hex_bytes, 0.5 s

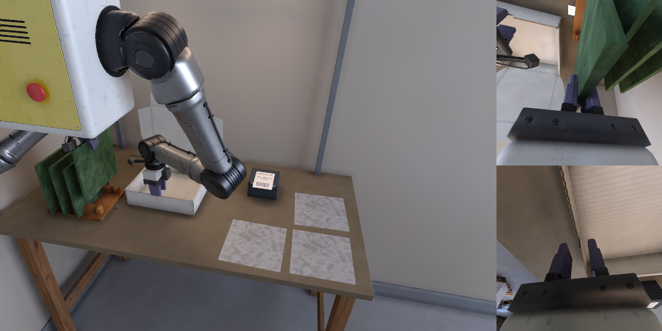R -290 696 935, 0 100 0, 19 0 98, 30. L -497 522 942, 6 94 34, -98 0 17, 10. Base. Camera 792, 3 53 85, 100 -5 0

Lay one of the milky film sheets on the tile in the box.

4316BD8178048026506816A160A8A188D779AF9FEB800800800
